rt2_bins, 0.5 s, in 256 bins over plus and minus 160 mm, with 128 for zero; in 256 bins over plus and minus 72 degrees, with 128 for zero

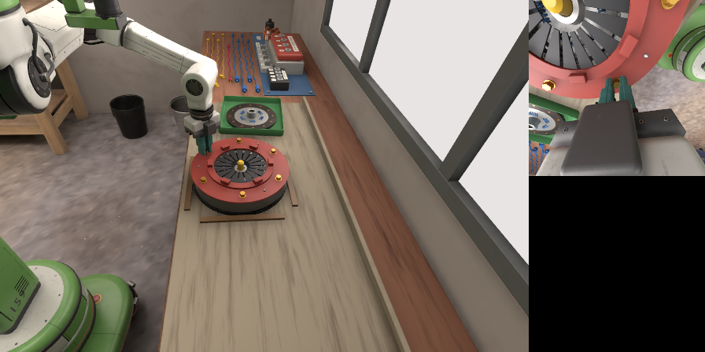R 584 295 114, 0 0 -100, -72 -70 0, 13. Base. Camera 734 -451 696, 4 73 -68, 100 0 6

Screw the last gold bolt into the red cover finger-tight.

0 128 128 128 129 129 25 233 128 128 128
